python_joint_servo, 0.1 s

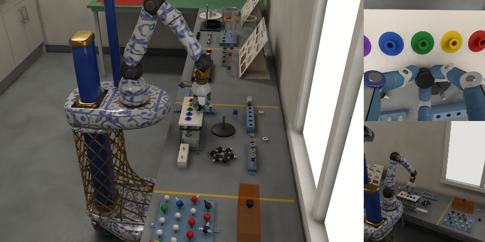R joints -6 16 -20 127 17 46 -87, 385 -36 179, -8 15 -99, 50 86 9, 18, tips 0 -17 145, 14 9 146, -15 10 146. Torso joints 583. Base. Camera 520 -1665 1173, -11 83 -55, 99 12 -1
arm.servo_j([-0.100, 0.278, -0.343, 2.209, 0.302, 0.805, -1.514])
arm.gripper.move(0.018)
arm.move_thumb(0.000, -0.017, 0.145)
arm.move_index(0.014, 0.009, 0.146)
arm.move_middle(-0.015, 0.010, 0.146)
torso.move(0.583)
base.move(0.000, 0.000, 0.000)

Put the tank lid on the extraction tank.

arm.servo_j([-0.099, 0.309, -0.337, 2.214, 0.307, 0.779, -1.522])
arm.gripper.move(0.040)
arm.move_thumb(0.000, 0.019, 0.118)
arm.move_index(-0.028, -0.016, 0.101)
arm.move_middle(0.028, -0.017, 0.102)
